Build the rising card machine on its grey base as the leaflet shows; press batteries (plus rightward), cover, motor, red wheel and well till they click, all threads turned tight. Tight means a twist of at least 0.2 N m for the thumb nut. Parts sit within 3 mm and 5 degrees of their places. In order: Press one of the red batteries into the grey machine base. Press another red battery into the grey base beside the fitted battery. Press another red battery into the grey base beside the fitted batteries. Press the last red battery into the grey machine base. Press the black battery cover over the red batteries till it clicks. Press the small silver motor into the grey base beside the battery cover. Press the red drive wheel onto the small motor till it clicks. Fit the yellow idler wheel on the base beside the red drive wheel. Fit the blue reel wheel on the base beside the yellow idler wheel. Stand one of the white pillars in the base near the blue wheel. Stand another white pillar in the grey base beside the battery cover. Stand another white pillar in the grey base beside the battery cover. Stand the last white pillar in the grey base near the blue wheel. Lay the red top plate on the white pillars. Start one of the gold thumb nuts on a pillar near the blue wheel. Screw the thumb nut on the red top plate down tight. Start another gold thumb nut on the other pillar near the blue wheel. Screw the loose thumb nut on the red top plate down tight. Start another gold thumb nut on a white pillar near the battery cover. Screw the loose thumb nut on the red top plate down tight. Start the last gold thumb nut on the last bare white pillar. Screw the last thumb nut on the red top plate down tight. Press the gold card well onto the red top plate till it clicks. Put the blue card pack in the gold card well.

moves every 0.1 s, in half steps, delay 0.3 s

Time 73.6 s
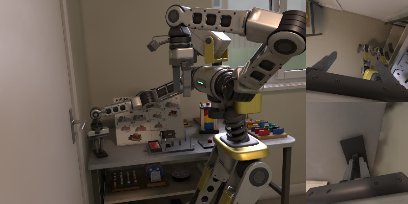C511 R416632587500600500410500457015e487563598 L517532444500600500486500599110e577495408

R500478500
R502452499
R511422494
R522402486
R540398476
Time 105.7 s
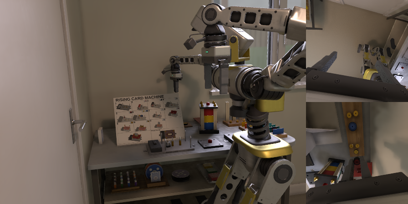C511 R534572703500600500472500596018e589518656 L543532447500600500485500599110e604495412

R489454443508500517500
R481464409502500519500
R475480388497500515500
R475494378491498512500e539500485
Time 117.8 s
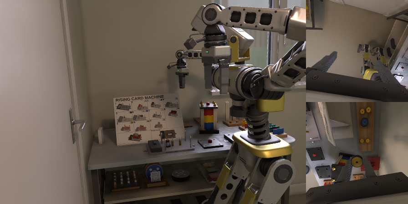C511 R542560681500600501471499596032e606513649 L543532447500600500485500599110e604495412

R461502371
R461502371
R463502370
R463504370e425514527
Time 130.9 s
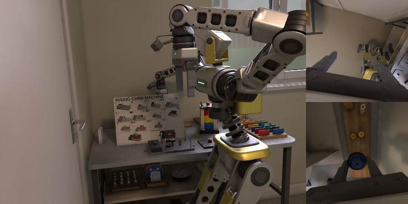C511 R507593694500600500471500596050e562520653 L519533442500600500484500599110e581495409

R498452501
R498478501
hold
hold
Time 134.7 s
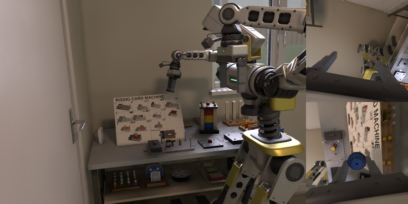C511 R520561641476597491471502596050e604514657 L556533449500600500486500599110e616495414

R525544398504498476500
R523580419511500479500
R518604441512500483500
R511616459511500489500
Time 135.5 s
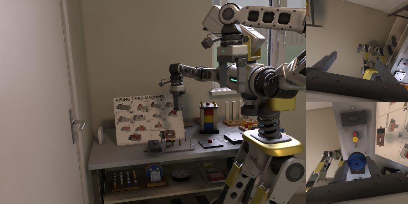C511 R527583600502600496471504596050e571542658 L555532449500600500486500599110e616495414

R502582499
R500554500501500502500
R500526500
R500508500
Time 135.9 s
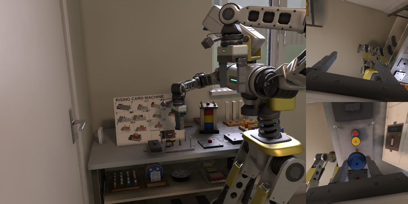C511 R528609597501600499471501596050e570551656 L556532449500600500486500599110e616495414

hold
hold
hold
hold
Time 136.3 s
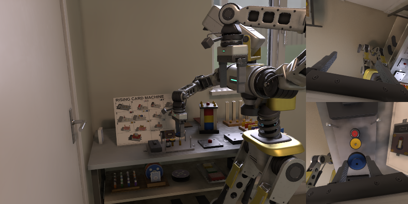C511 R528617597500600500471500596050e570554655 L556532449500600500486500599110e616495414

R497498500
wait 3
R500508500
R501516502
R501522502
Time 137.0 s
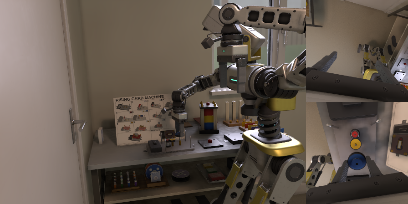C511 R528616597500600500471500596050e570554655 L556532449500600500486500599110e616495414

R500522500
R500524500501500502500
R500522500
R500512500
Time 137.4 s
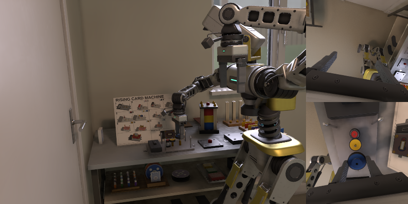C511 R528620597501600500471500596050e570555655 L556532449500600500486500599110e616495414

R500504500
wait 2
R500504500499500498510
R500504500500500500509
R500504500500500500500
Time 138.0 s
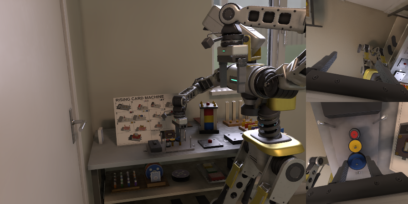C511 R528623597500600500471500596050e570557655 L556532449500600500486500599110e616495414

hold
R500486500
R500462500
R500432503
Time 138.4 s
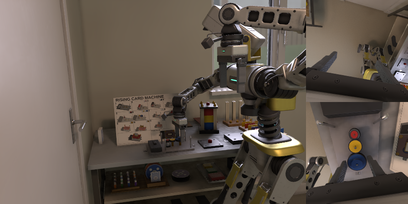C511 R528624597500600500471500596059e570557655 L556533449500600500486500599110e616495414

R501402504
R502384509
R503376513
R501376522500500500469
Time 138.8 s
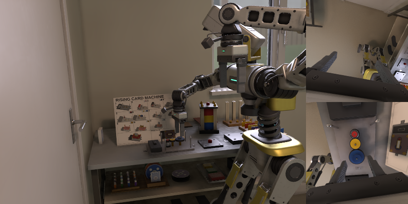C511 R528613597500600500471500596059e570553656 L556532449500600500486500599110e616495414

R503378530
R504382545
R505390562
R508412582e579414505
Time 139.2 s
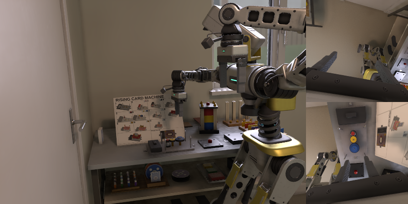C511 R529586601499600500471500596028e572541658 L556533449500600500486500599110e616495414

R511440605e600414496
R512466620
R511486625
R512498627
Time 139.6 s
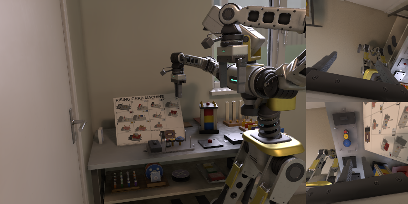C511 R530564617499600500471500596028e584525660 L556533449500600500486500599110e616495414

R512502630
R512502630
R511500628
R511500628e495508504
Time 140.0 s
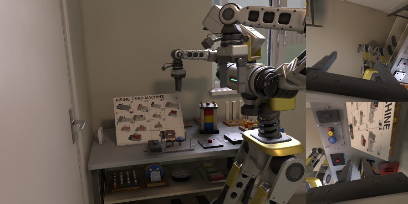C511 R533561644500600499471501596028e603514657 L556533449500600500486500599110e616495414

R511502628e485514507
R511504628
R511508628
R510518621
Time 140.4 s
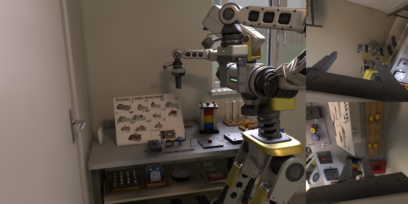C511 R535561672499600499471501596028e606513656 L556533449500600500486500599110e616495414

R507534611
R505544585
R501546547
R499536518
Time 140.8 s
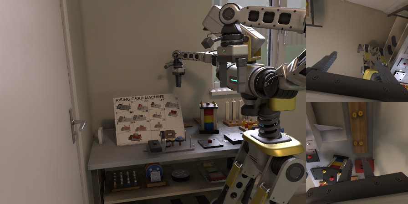C511 R538564700499600499471501596028e598517658 L556532449500600500486500599110e617495414

hold
R498504501502500499500
hold
hold
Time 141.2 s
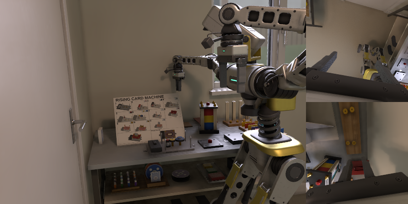C511 R539572709499600500471500596028e592521660 L556532449500600500486500599110e616495414

hold
R499502498
hold
hold
hold
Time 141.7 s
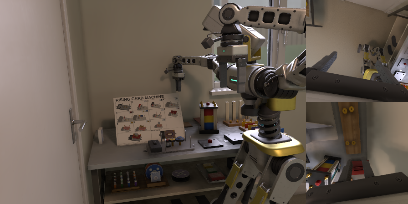C511 R539572709500600500471500596028e591522660 L556532449500600500486500599110e616495414

B503500500
B512500501
R497502500 B524500501
B536500501
B546500502
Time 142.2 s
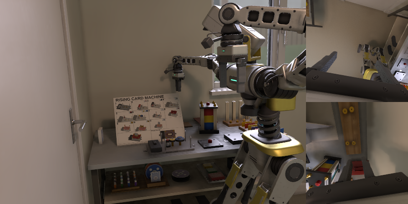C511 R538572709500600500471500596028e591522660 L555532449500600500486500599110e616495414

B554500503
B559500503
B562500502
R500500500 B563500502
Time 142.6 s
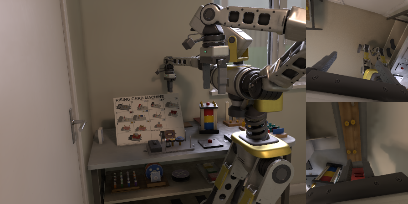C511 R520572706500600500470500596028e576522657 L539532446500600500485500599110e602495412

B561500503
B556500503
B548501502
B539501502
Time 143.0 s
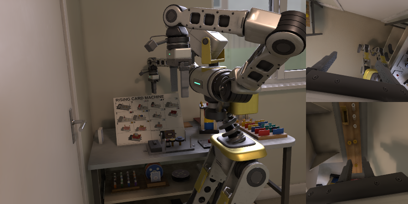C511 R491572701500600500470500595028e548522653 L512533442500600500484500599110e576495408

B529500501
B517499501
hold
hold
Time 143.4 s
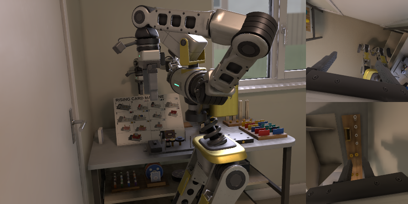C511 R470572697500600500469500595028e526522649 L492533438500600500484500599110e555495405

hold
hold
hold
hold
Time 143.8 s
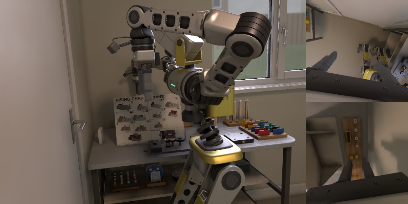C511 R468572697500600500469500595028e521522649 L490532438500600500484500599110e551495404

R503512500
R503530500
R500562500
R500592500500502500500
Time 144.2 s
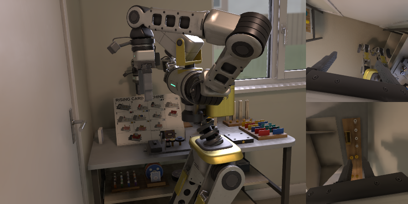C511 R468572697500600500469500595028e521522649 L490532437500600500484500599110e552495404

R500610500
R500616500500502500500
R500610500
R500598500
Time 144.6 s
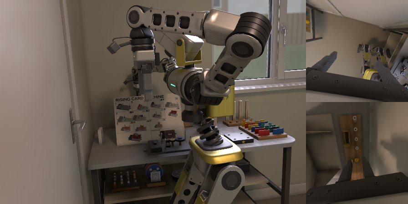C511 R468588697500600500470500595028e521523649 L490532437500600500484500599110e552495404

R502574499
R500546500500502500500
R500522500
hold
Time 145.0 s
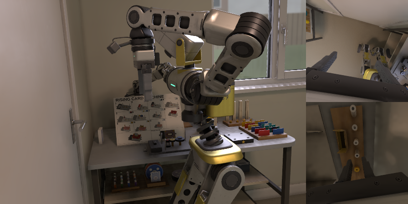C511 R468612697500600500470500595028e516529650 L490532437500600500484500599110e552495404

hold
hold
hold
hold
R503498500
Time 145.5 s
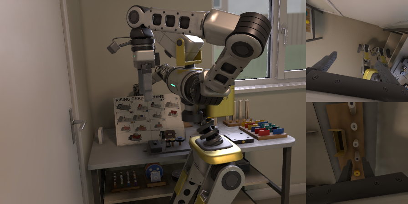C511 R468616697500600500471500596028e513532649 L490532437500600500484500599110e552495404

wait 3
R501518502
R501536502
R497542500
R497534500
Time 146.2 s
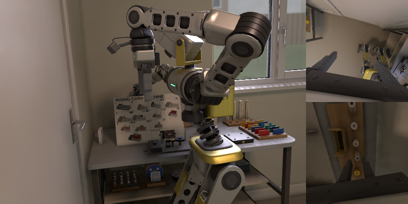C511 R468616697500600500471500596028e514531650 L490532437500600500484500599110e551495404

R500520500
hold
hold
R500500500500500500472
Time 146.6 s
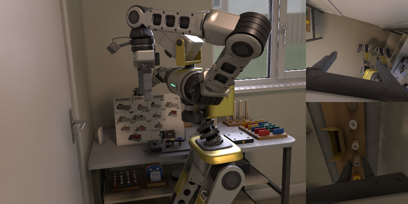C511 R468624697500600500471500596028e510535649 L490532437500600500484500599110e552495404

hold
hold
hold
hold
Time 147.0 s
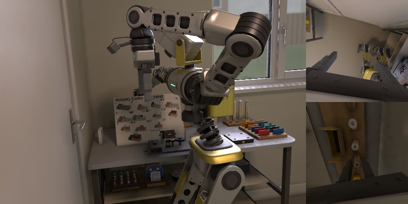C511 R468624697500600500471500596015e510536649 L490532437500600500484500599110e552495404

hold
R500484500
R500462500
R500436500
R500418500
R500402500
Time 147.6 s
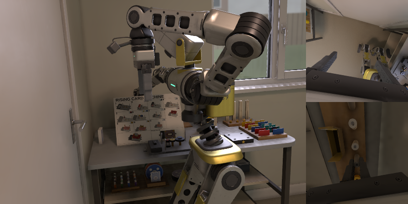C511 R468623697500600500471500596015e511535649 L490532438500600500484500599110e552495404

R500394500e536474498
R500392500
R500394500
R502400499
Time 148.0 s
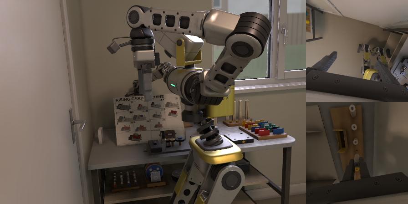C511 R468606697500600500471500596015e517528650 L490532437500600500484500599110e551495404

R500410500
R500434500
R500460500
R500482500
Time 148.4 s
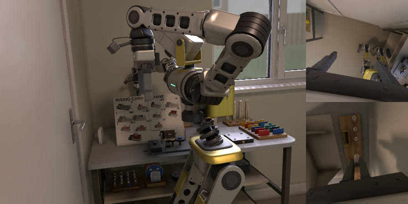C511 R468582697500600500471500596015e522523649 L490533437500600500484500599110e551495404

hold
hold
hold
hold
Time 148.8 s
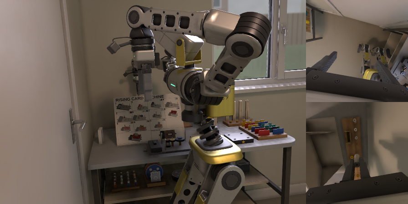C511 R468572697500600500471500596015e521522649 L490533437500600500484500599110e551495404

B497500500
B489500500
B478500499
B467500498
B457500498
B449500498
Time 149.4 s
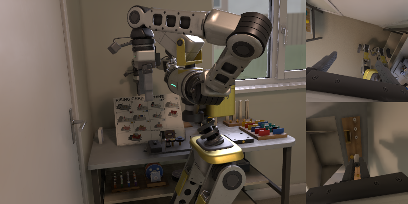C511 R470572697501600500471500596015e523522649 L491533438500600500484500599110e553495404

B443500497
B438500497
B435500497
B435501497
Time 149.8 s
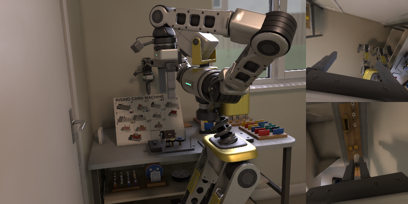C511 R488572701500600500472500596015e542522652 L509533441500600500484500599110e570495407

B437501497
B441500497
B446500497
B454500498
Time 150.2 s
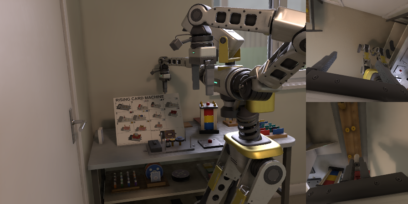C511 R518572706500600500473500596015e571522657 L536532446500600500485500599110e597495412

B462500498
B472500499
B483500499
hold
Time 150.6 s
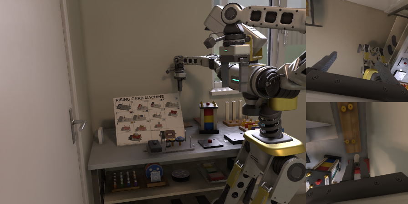C511 R544572710500600500474500596015e596522660 L560532450500600500486500599110e620495415

hold
hold
hold
hold
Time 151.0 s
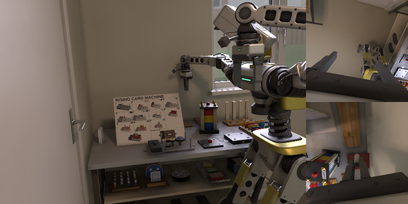C511 R553572711500600500474500597015e605522662 L568532451500600500486500599110e628495416

hold
R499498496
R497490480
R493482455
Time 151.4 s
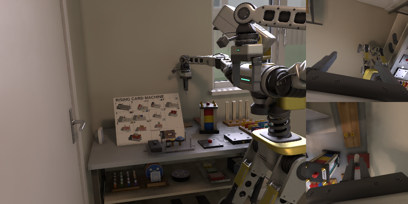C511 R552572711500600500474500597015e604522661 L567532451500600500486500599110e628495416

R488482420
R485488390
R483494374
R481498368e529488492
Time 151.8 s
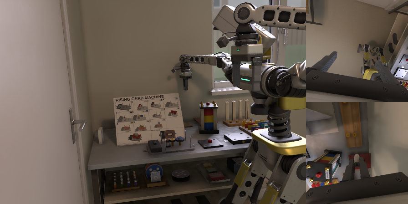C511 R551570706500600500474500596015e607519661 L567532451500600500486500599110e628495416

R479498369497498500500
R479498369
R481500368
R479502369
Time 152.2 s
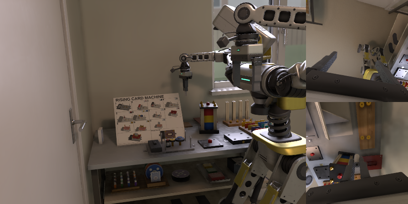C511 R548568680500600501474499596015e617514658 L567532451500600500486500599110e628495416

R479502369498498501500
R479506369e447528513
R480522374e432546517
R480546384
